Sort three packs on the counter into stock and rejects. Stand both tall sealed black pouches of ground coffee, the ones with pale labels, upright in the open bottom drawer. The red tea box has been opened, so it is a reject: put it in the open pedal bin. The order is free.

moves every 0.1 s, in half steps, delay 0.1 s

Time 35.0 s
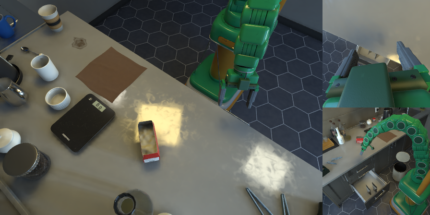C561 R560666345496589454400500509094e578565426

R392496478500490500500
R394500479500490500500
R395500477500490502500
R395504477500490502500
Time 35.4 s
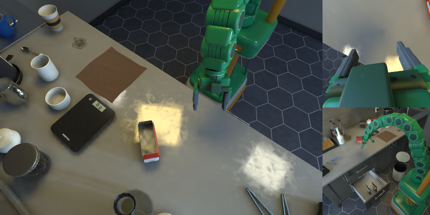C561 R536664340501589455400501501094e557569424

R395500477500490502500
R395500477500490502500
R396502477500490502500
R400502478500492500500
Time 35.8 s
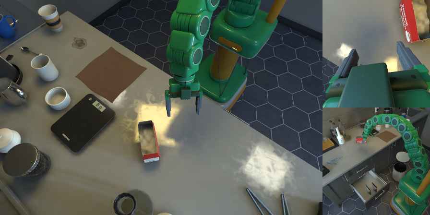C561 R513664335504590456400501492094e539578420

R404502479500492502500e445546464
R411504478500492502500e445548464
R419502478500492502500e443552470
R434502482500494502500e452548476
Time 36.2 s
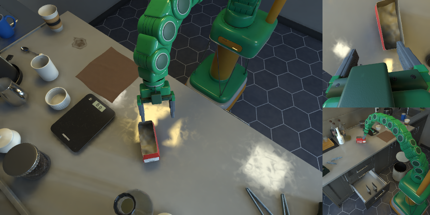C561 R491664331507590458401501485094e526589412

R456502487498496500500
R478498489
hold
R503500495500500502500
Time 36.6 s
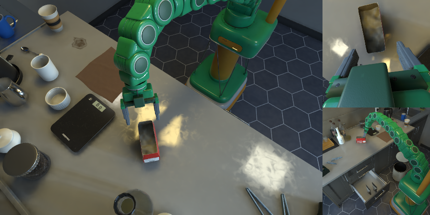C561 R480665329509590458402501482094e517598409

hold
hold
R506512491
R515528481498498500500
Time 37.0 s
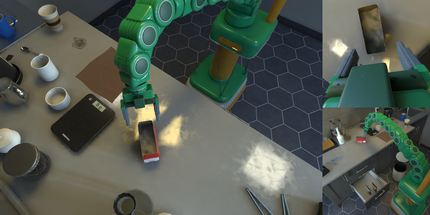C561 R480665329508590458402500482094e518598408

R517544471
R512552468
R508556467
R506554466
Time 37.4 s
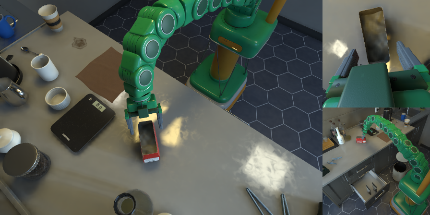C561 R483674323509590458402501481094e519604404

R506548468
R504538476
R501522486
hold
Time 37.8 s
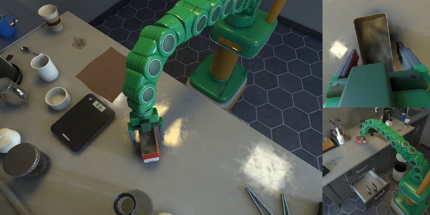C561 R484684316509590458402501481094e519614398

hold
R500500502500500500470
hold
hold
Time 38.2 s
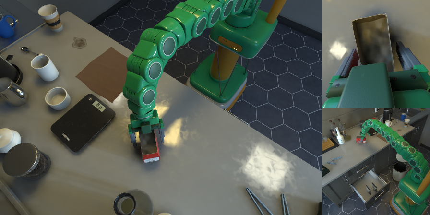C561 R484685316509590457402500481085e519615397

hold
hold
hold
R500500500500500500493
R500500500500500500504
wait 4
R500482500
R500464500
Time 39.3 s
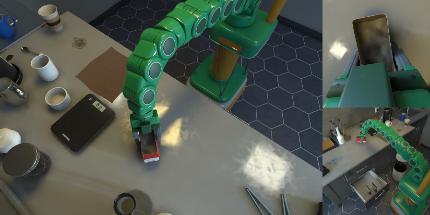C561 R484685316509590458402500481069e519615398

R500450500
R500446500
R500452500
R500466498
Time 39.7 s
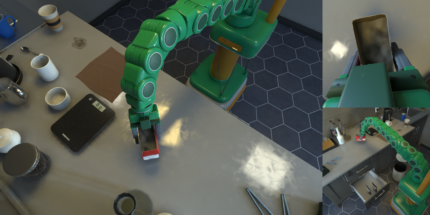C561 R484674316508590457402500481069e519611398

R502486500500500500500
R500496500
hold
hold
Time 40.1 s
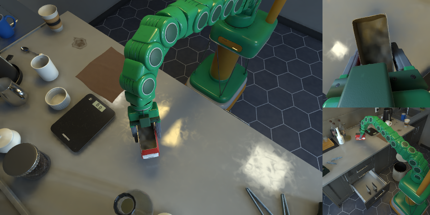C561 R484672315508590457402500481069e519610398

R499498522
R495498548502500500500
R493496572504500501500
R493500589506500501500
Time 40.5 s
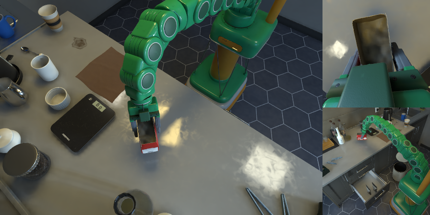C561 R483672322508590458402500481069e520604402

R492494601506500501500
R493496607508498500500
R490498609508498500500
R490496609506500499500
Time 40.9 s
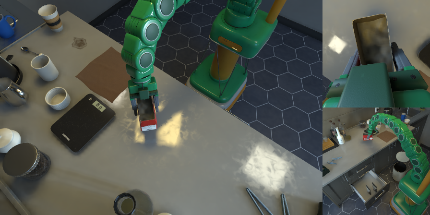C561 R482672345507592461402499481069e519591418

R490498609506500499500
R490496611508500500500
R490498611508500500500
R488496610506500499500
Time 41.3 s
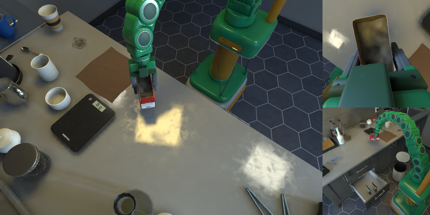C561 R480672369506593464402499481069e518581435

R488498610506500499500
R488498608508498500500
R488496608
R488498610506500499500
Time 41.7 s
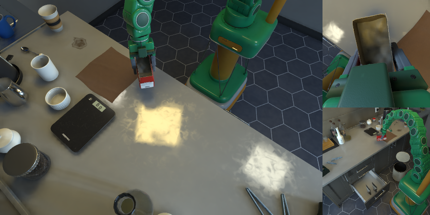C561 R478672393506595468402500481069e517575453

R488498610508500500500
R488498610508500500500
R488498610506500501500
R488498610506500501500
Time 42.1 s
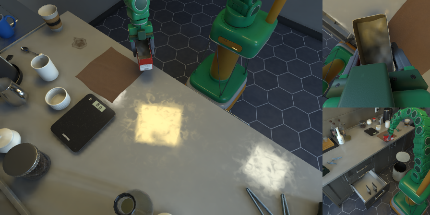C561 R476672417505596472402500481069e516571470

R490502611508500500500
R490504611
R488516608506500499500
R488534602508500500500
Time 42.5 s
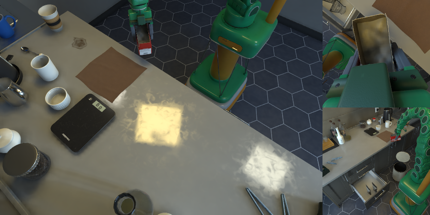C561 R474673441504597475402499481069e516569488

R489560588510500500500
R492580574508502502500
R493592554508502502500
R495598538508500502500
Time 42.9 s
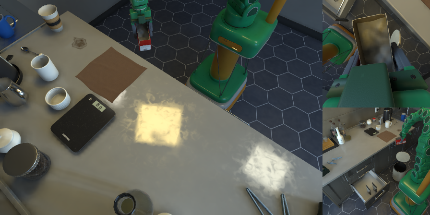C561 R472688459504598480402500481069e513575498

R495602528506500501500
R498606526506500501500
R496604524506500501500
R496602524506500501500
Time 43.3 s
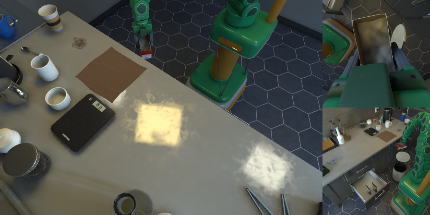C561 R472711464504599484402501481069e504588498

R494604525505502503500
R494604525505502503500
R496606524506500501500
R498606524506500501500
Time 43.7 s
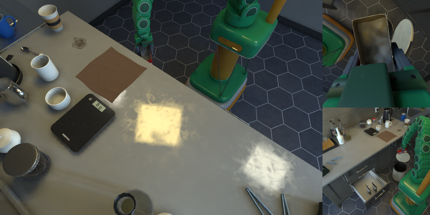C561 R471734470503599488402501481069e495605496

R497606522505500503500
R497606520505500503500
R496606518507500504500
R498606516508500502500
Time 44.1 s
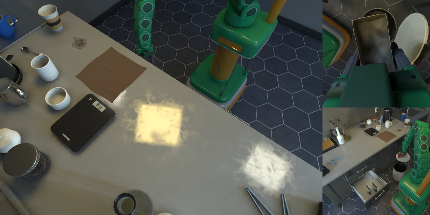C561 R471758474502600491402501481069e486624493

R497606512505500503500
R496606509505500503500
R499608506505500503500
R498608501505500503500
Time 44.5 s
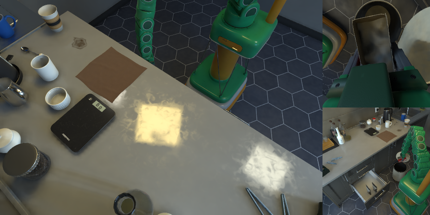C561 R470782477502600496402501481069e480646488

R500608502505500503500
R496604501505502503500
R498600500
R500594500503500503500
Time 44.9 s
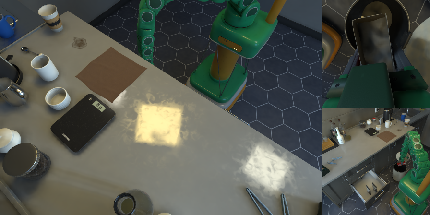C561 R471805477501600499402501481069e478668483

R494588501
R497588503
R495584503
R498584500
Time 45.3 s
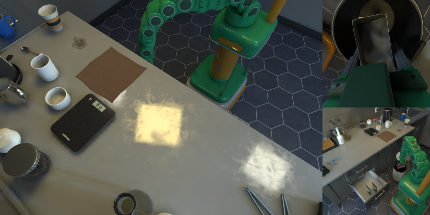C561 R470825477501600500402501481069e478688478

R500580498
R500582498
R499578498
R503578497
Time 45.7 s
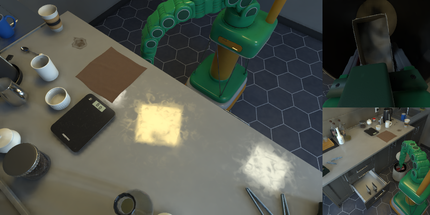C561 R470843477501600500402501481069e479707477

R497560497
R502544499
R497520497
R499506498
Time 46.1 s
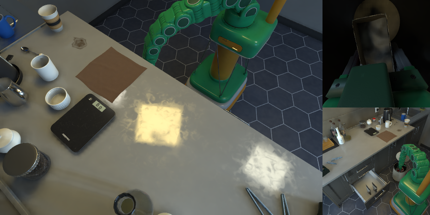C561 R470855477500600500402500481069e482721478

hold
R502500500
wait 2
R500500500500500500525
hold
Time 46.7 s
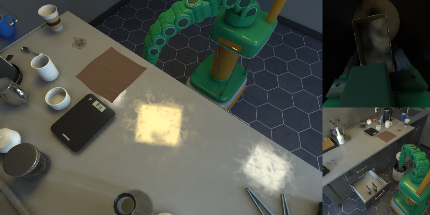C561 R470855477500600500402500481069e482722478

hold
hold
R500490500
R500468500
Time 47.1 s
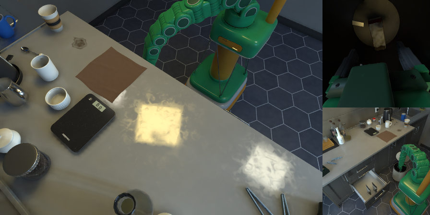C561 R470855477500600500402500481094e482722478

R500442500
R496416499
R498402500500500498500
R492392498
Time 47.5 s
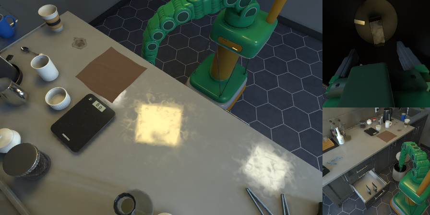C561 R471844477499600500402499481094e479710478

R498392500
R497390497
R501390494
R499392496
